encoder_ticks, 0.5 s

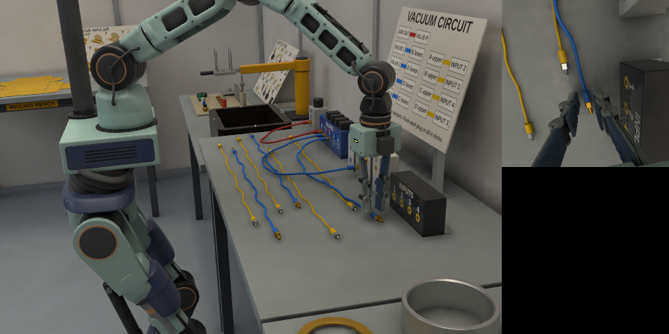R joints 19 56 -15 76 17 50 42, 559 -279 38, 0 0 -100, 99 16 0, 22. Torso joints 391. Base. Camera 92 -1393 564, 16 93 -34, 98 -19 -5
2259,2687,1874,2918,2237,2616,2531,22,391,0,0,2048

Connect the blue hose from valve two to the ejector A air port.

2261,2705,1878,2915,2241,2599,2529,23,391,0,0,2048
